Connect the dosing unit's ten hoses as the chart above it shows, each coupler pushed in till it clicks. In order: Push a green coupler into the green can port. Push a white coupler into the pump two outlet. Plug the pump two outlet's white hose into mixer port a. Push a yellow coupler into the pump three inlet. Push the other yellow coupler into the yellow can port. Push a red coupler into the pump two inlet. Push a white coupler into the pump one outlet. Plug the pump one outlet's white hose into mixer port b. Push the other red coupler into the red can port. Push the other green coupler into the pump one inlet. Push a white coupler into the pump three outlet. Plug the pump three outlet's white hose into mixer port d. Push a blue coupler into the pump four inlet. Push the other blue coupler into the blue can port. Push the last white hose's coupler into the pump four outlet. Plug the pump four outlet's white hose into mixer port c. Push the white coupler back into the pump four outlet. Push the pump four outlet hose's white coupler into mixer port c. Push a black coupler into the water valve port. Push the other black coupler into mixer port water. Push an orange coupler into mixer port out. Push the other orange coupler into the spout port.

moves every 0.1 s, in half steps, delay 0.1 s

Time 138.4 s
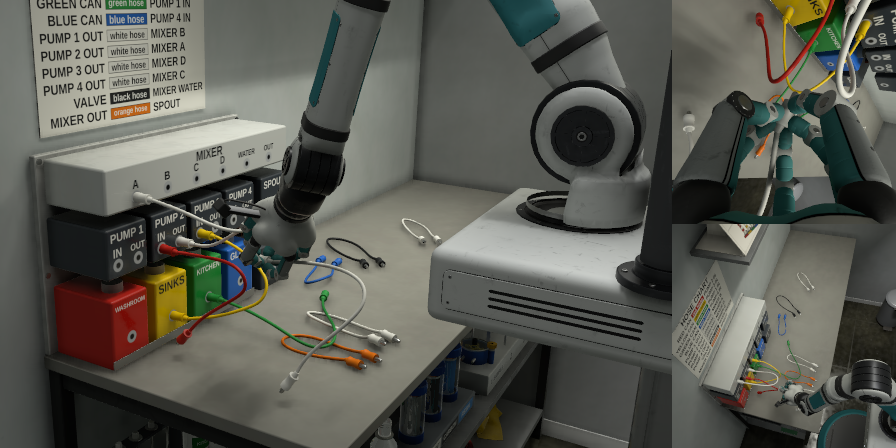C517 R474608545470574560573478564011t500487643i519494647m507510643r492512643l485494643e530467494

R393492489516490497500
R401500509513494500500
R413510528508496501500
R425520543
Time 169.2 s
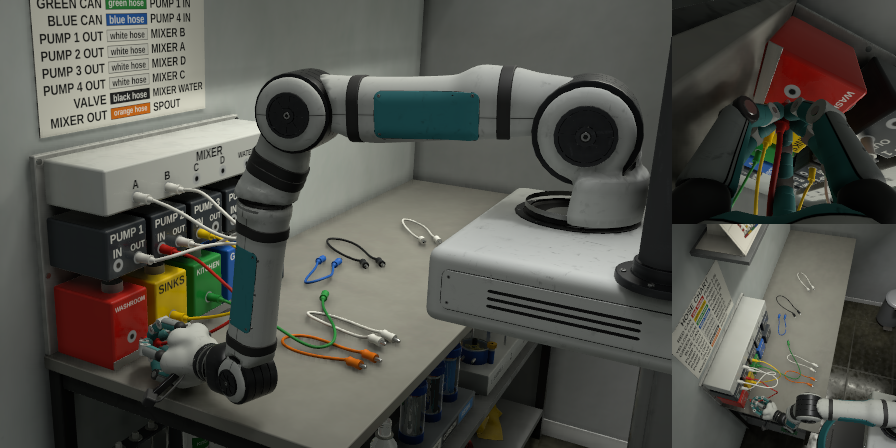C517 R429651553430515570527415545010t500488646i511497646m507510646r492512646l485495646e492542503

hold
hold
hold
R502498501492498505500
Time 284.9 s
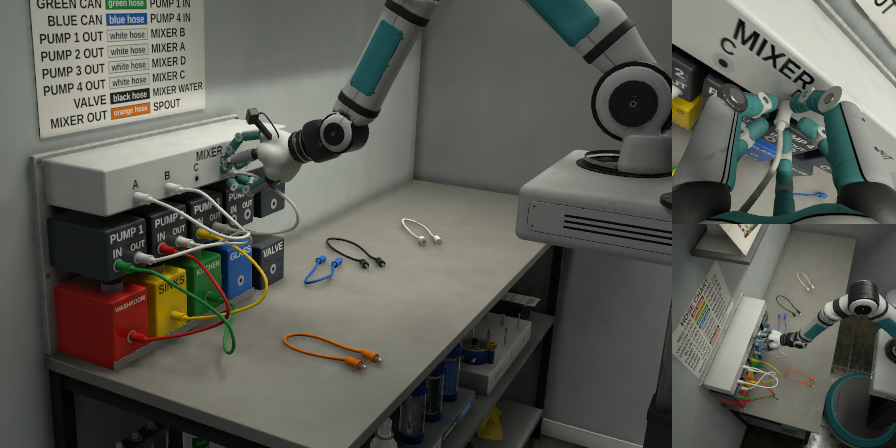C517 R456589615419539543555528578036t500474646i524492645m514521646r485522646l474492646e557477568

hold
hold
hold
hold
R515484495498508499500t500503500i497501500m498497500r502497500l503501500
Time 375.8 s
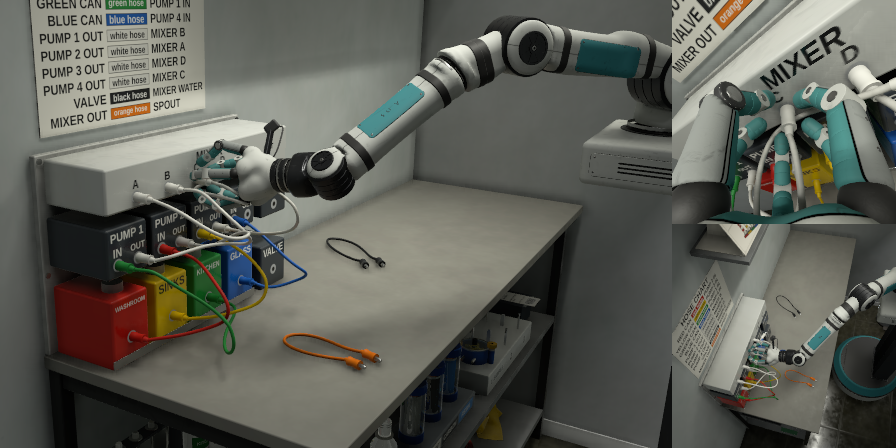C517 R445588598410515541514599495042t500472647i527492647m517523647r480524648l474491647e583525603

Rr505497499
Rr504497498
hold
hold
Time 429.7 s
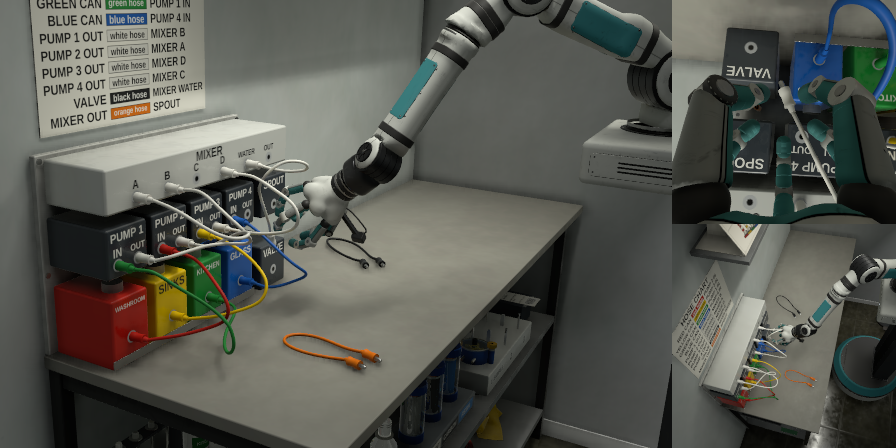C517 R483622633434565539425442468056t500464647i534489647m521529647r479529647l466489647e587500620

hold
hold
R495510507500502500500
R486520514
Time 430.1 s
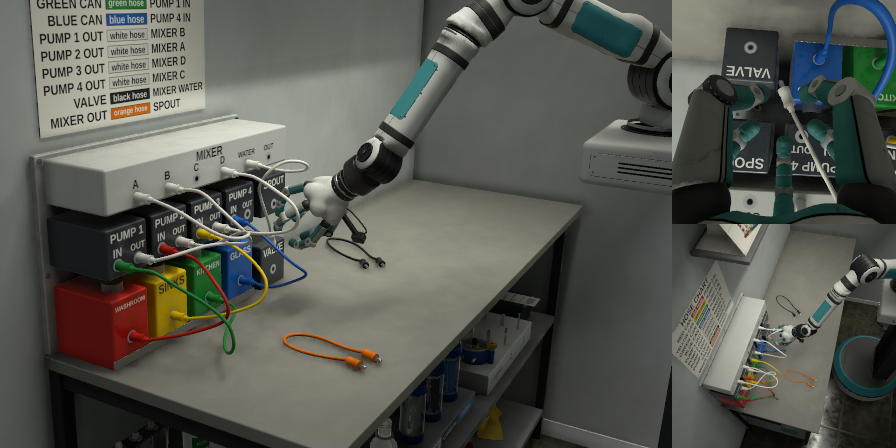C517 R483622633434565539425442468056t500464647i534489647m521529647r479529647l466489647e587500620

R482522515497504501500
R480518514
R479514510
R478508507t500502500i498500500m499498500r502498500l502501500
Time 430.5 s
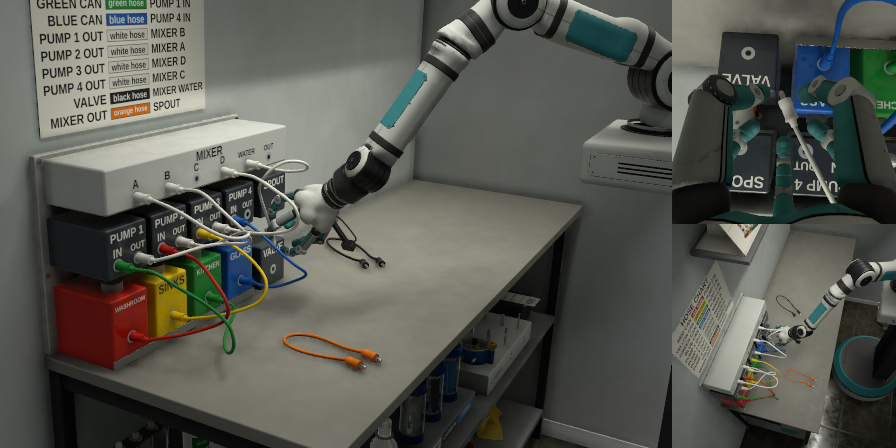C517 R478627636435565539424442471056t500464647i534489647m521529647r479529647l466489647e584507621

R479504505t500505500i495501500m497495500r504495500l505502500
R482502504t500505500
R492502504t500502499i498501499m498498499r502497499l502501499
Rt500505498i493502498m495494497r505493497l507502498
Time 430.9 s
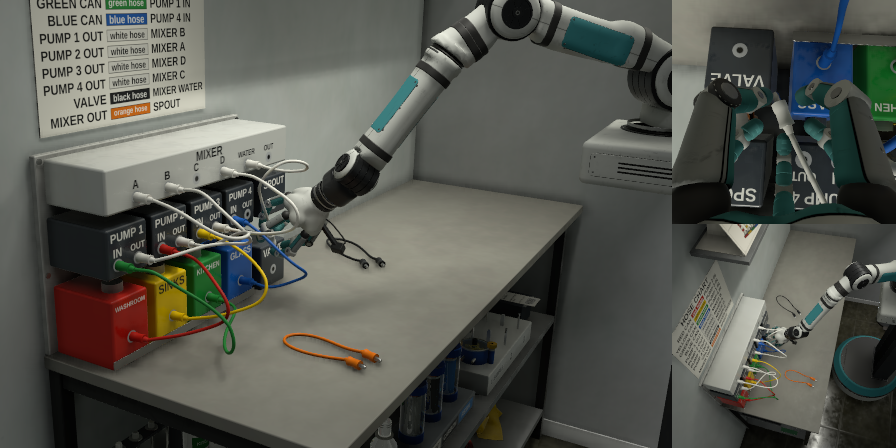C517 R473629637435565539424442471046t500468647i530490647m518525647r482525647l470490647e582511622

Rt500501500i499501500m498498499r501498499l501500500
Rt500504499i495502498m496495498r504495498l505502498
R502496501t500499501i501500501m501501501r499501501l499500501
Rt500502501i498500501m499499501r501499501l502501501
Rt500503501m499499502r501499502
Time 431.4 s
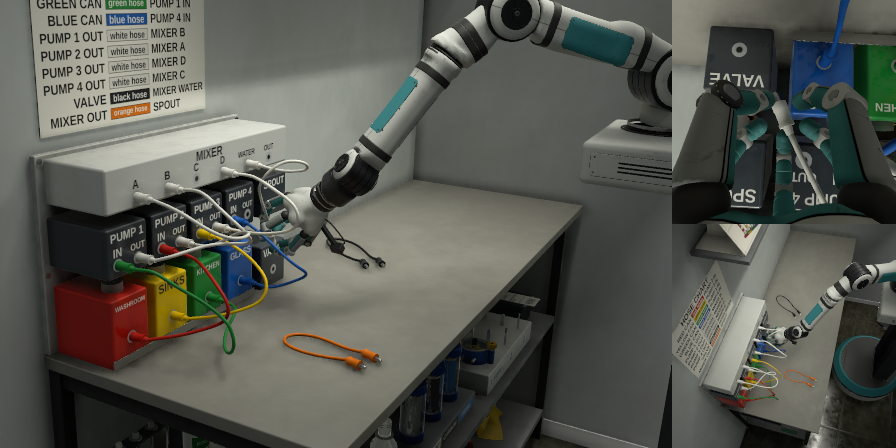C517 R473628637435565539424442471038t500471646i527492646m515521645r485521645l473491646e582512622

Rt500504501i496501501m498497501r502497501l504501501
Rt500505500i496502500m498496500r503496500l504501500
Rt500506500i495502500m497495500r503495500l505501500
Rt500506500i495502500m497496500r503495500l505502500
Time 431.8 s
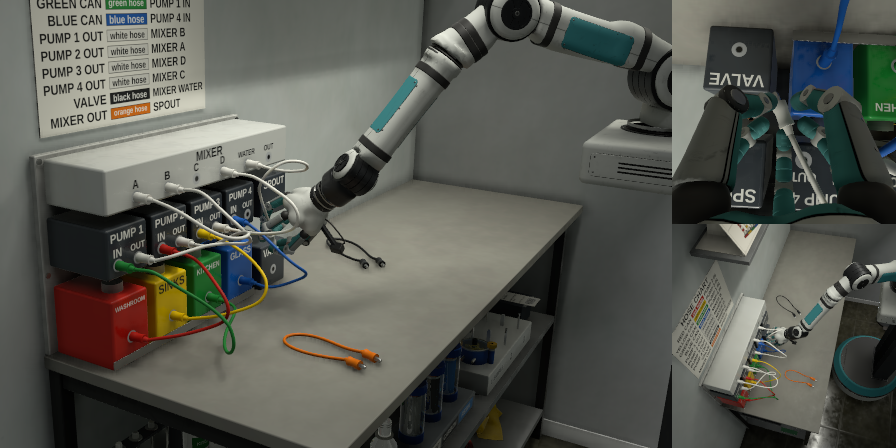C517 R473628637435565539424442471030t500476647i523493647m513518647r487518647l477492647e582512622

Rt500506500i495501500m497496500r503495500l505502500
Rt500506500i495502500m496495500r504495500l505502500
Rt500502500i494502500m499499500r501499500l506502500
Rt500500499i494502500r501500499l506502500
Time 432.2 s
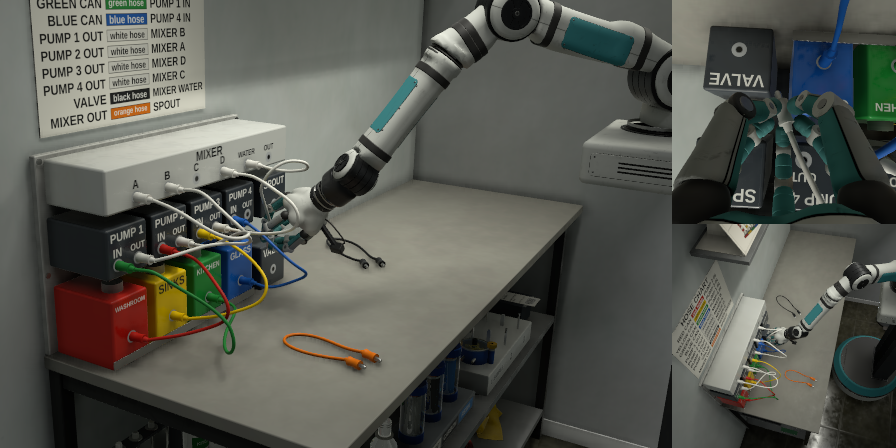C517 R473629637435565539424442471019t500483647i517494647m511514648r490514648l483494647e582512622

Ri494502500l506502500
Ri494502499m500500499l506502499
Rt500503499i495501497m497496498r503496498l504501497
Rt500507497i490503493m493491495r507491495l510503494
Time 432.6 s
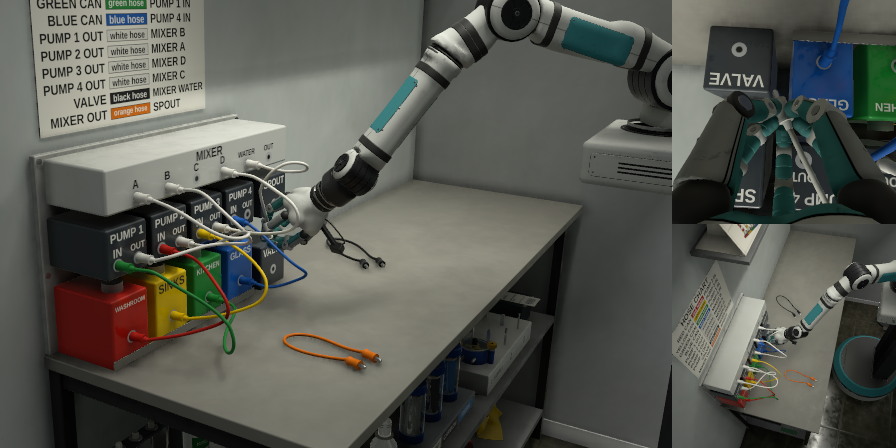C517 R473628637435565539424442471019t500483646i514496648m511514647r490514647l487496648e582512622

Rt500510495i485505490m490487492r510487491l515504490
Rt500509495i484505490m491488491r510487491l516505490
Rm491489492
hold
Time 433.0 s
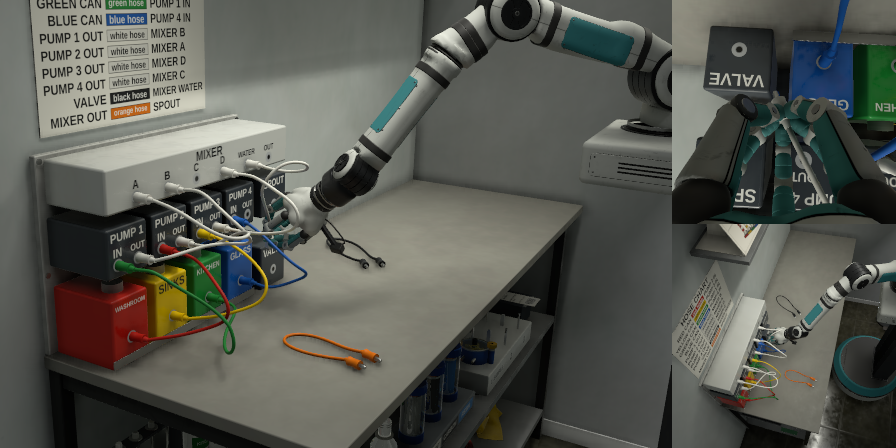C517 R473628637435565539424442471010t500489643i511495646m509511645r491511646l488495646e582512622

hold
R508494496511494500500t500511493i477508483m486482485r515481484l523508483
R513490494520486499500t500519487i467511472m480474474r521473473l533511472
R517486489530478500500i467512471m479474473r521473472l533512471
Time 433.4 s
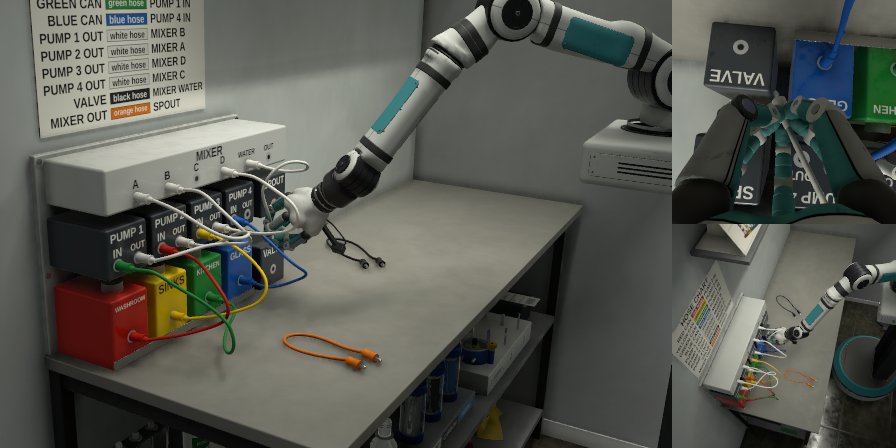C517 R474628637434563541425444465009t500490643i511496646m509510645r491510646l489496646e582511622

R520482486536472500500t500518487r521473472
R523480483542466502500m479474473
R527478484545462504500t500518487i467511471
R528478482547460505500
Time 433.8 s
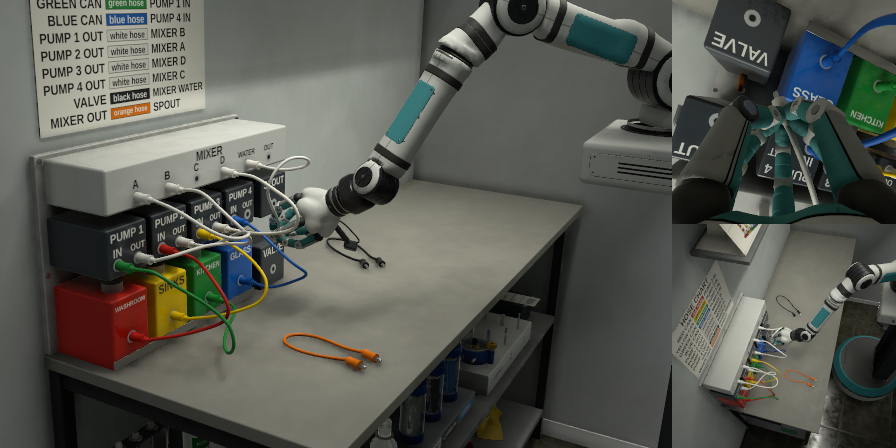C517 R478624634424551541437458435007t500491643i511496646m509510645r491510645l489496646e583509619

R526476482544460508500
R522478487541458511500
R514480490539456514500
R497486497537456520500
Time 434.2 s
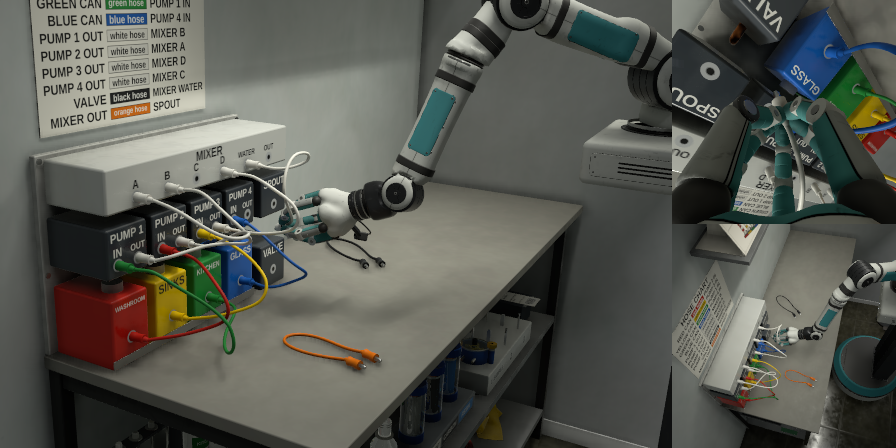C517 R482619630411534529464482408007t500491643i511496646m509510645r491510645l489496646e584507619

R484490503533456525500
R476494508526460527500
R472496511520466527500
R477496511515474523500
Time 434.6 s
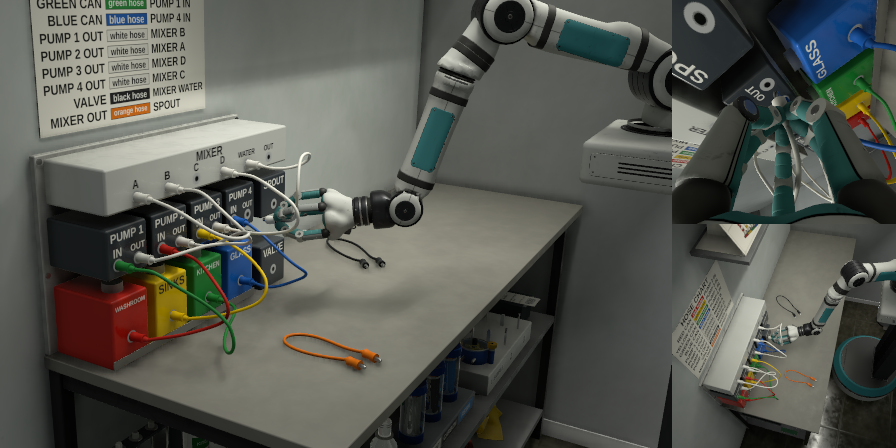C517 R477617629401514505495502400007t500491643i511496646m509510645r491510645l489496646e581513628

R485498507509482516500
R494498504505490510500
hold
hold
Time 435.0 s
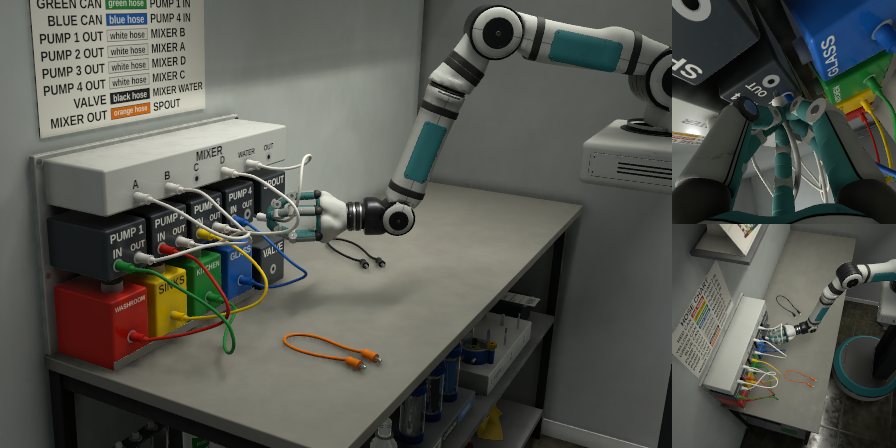C517 R474617630400504494506508401007t500491643i511496646m509510645r491510645l489496646e579521634

hold
R501496503
R499496504
R496496505
R493496506500498500500
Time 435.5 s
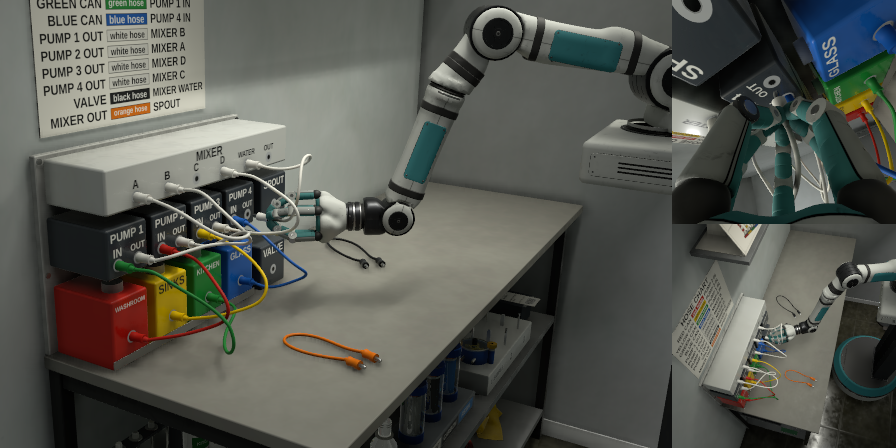C517 R473616630400504494506508401007t500491643i511496646m509510645r491510645l489496646e578521634

R493496506
R495496507497498501500
R495498507
R493498506
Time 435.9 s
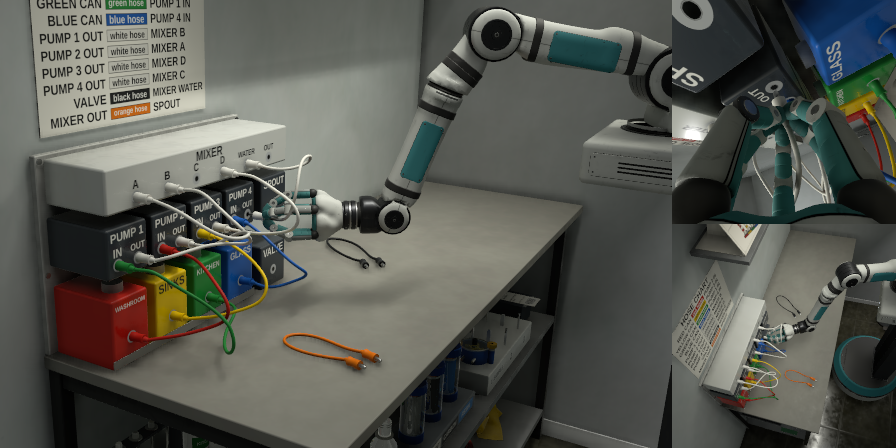C517 R471616632400503493507508401007t500491643i511496646m509510645r491510645l489496646e578522635

R493496506
R495496507
R493496506
R492496505
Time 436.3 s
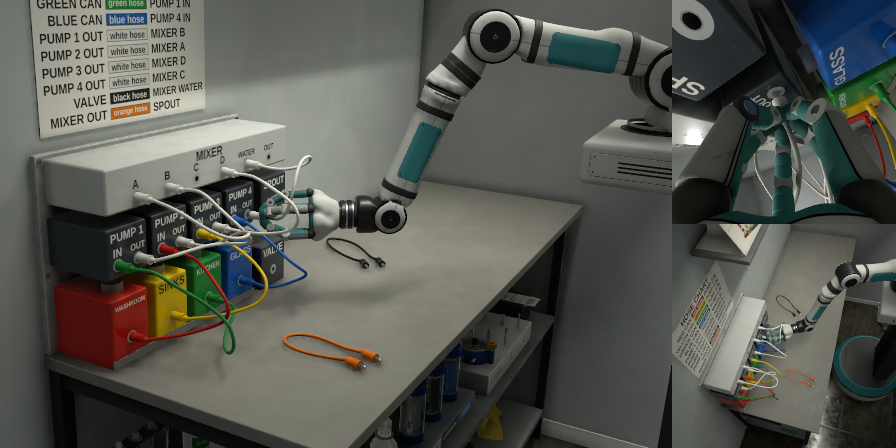C517 R470616633400503493507507401007t500491643i511496646m509510645r491510645l489496646e578523636

R492496505
R492496505
R491496507
R488496509
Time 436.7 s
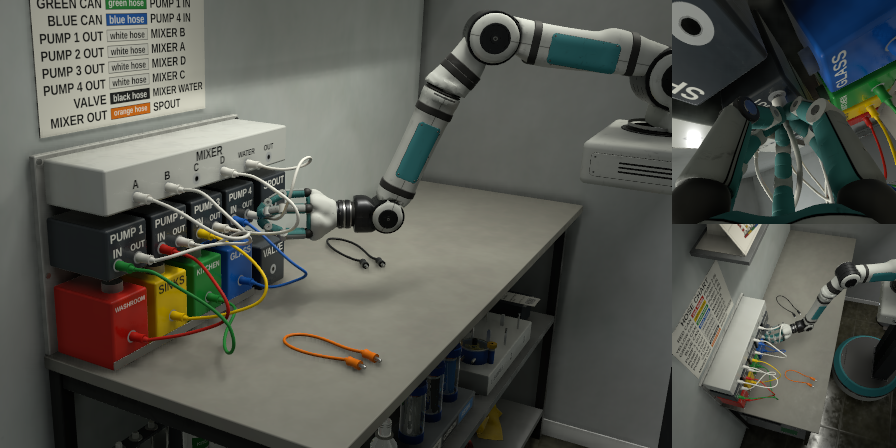C517 R469616633400503493507507401007t500492642i511496646m509510645r491510645l489496646e578524637

R485496512
R484494513
R485496512500500500500
R487494512
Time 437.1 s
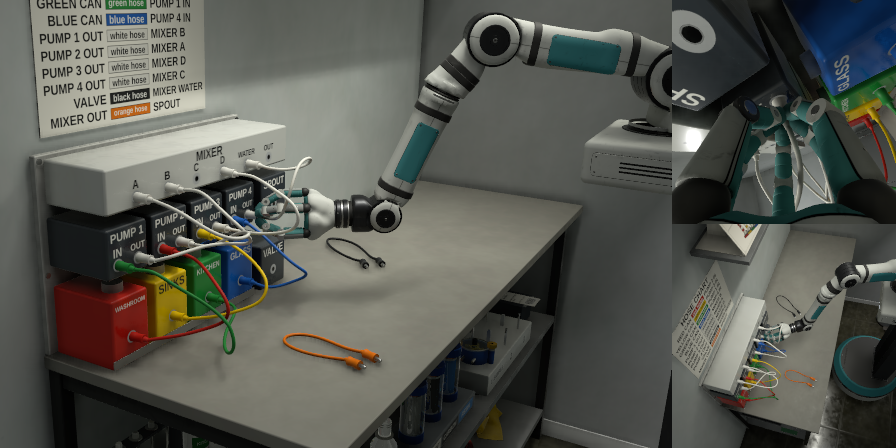C517 R468617634400503492508507401007t500492642i510496646m509510645r491510645l489496646e578525637

R484494513
Rt500516488i469510473m481475475r520474474l531510473
R484494513t500512492i473509479m483478481r517477480l527509479
Rt500509494i478507484m486482485r514482484l522507484
Rt500505497i483506489m489487490r511486489l517505489
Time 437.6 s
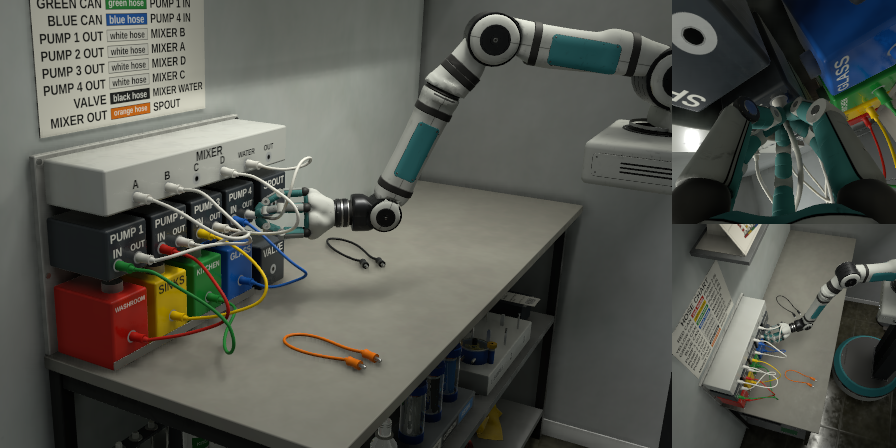C517 R468617634400504491509507401008t500492642i511497646m509511645r491511646l489497646e578525638

R485496512t500503498i486505491m491489492r509488491l514504491
R496496505t500497500i493502494m495494495r506493494l507502494
R506496500500500500500t500488503i506498499m502503499r498503499l495498499
R507496498t500482504i514495501m507510501r493510501l486495501
R509496499t500484504i515495502m507511502r493511502l485495502
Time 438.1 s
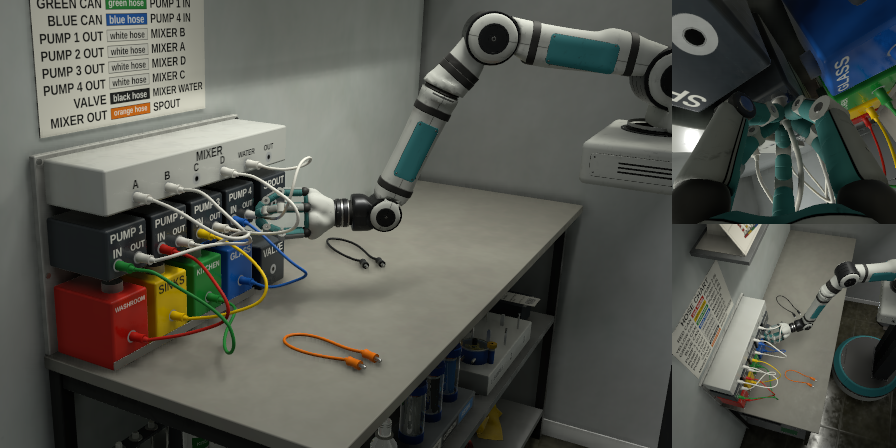C517 R468617635400504491509507401017t500484644i513496644m510513645r490513645l487496645e578524638

Rm506509502r494510502
Rm503504501r497504501
Rm501501500r499501500l498499500
hold
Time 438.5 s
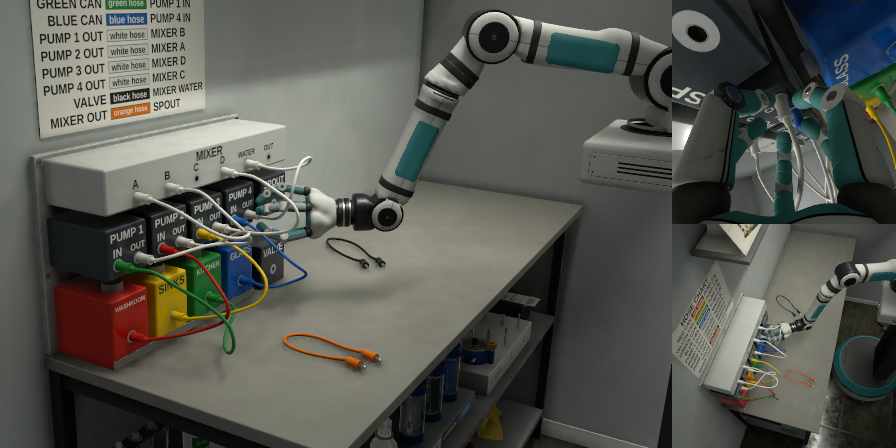C517 R468616634400504491509507401041t500472647i527491647m517523647r483523647l473491647e578523638

hold
hold
Ri499500500
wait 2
R521494512t500501499i498501499m499499499r501499499l501500499
R541492528t500505498i494502497m496495497r504494497l506502497
R562492546t500502500i499501500m499499500r501499500l501501500
